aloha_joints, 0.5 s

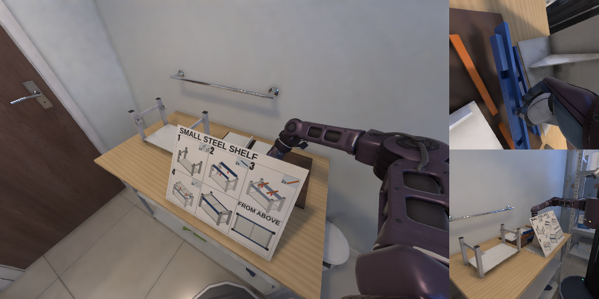R joints 95 56 -112 80 126 -67 -150, 517 -259 70, 52 23 -82, -79 50 -36, 1, tips 16 33 103, 16 49 105, 5 45 105, -10 42 102, -23 44 92. Torso joints 620. Base. Camera 134 -18 548, 73 -13 -67, -18 -98 0
[1.650, 0.983, -1.961, 1.400, 2.206, -1.165, -2.614, 0.01, 0.016, 0.033, 0.103, 0.016, 0.049, 0.105, 0.005, 0.045, 0.105, -0.010, 0.042, 0.102, -0.023, 0.044, 0.092, 0.620, 0.000, 0.000, 0.000]

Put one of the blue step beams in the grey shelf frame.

[1.652, 0.988, -1.952, 1.405, 2.200, -1.174, -2.607, 0.00, 0.016, 0.065, 0.083, 0.016, 0.028, 0.094, 0.004, 0.030, 0.096, -0.010, 0.042, 0.102, -0.023, 0.044, 0.092, 0.671, 0.000, 0.000, 0.000]
